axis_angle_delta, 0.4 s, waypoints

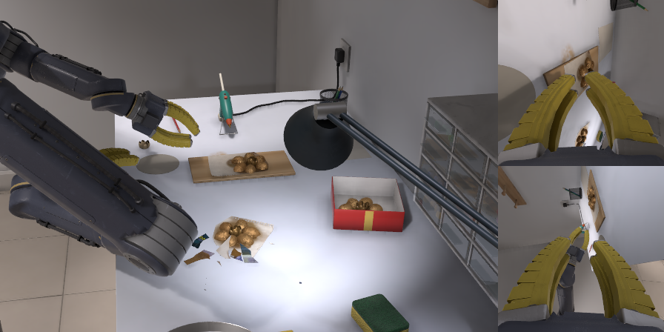R 386 42 132, 86 49 -17, -24 9 -97, 36. L 602 259 78, 83 -18 -53, 52 -11 85, 14. Camera 141 -1226 805, 34 82 -47, 92 -38 0

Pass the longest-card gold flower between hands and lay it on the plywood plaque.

right position: 0.0 0.0 0.0; rotation: 0.03 -0.91 -0.41 0.1; gripper: 3.5
left position: -1.7 2.8 4.0; rotation: -0.29 0.70 -0.66 0.3; gripper: 5.5
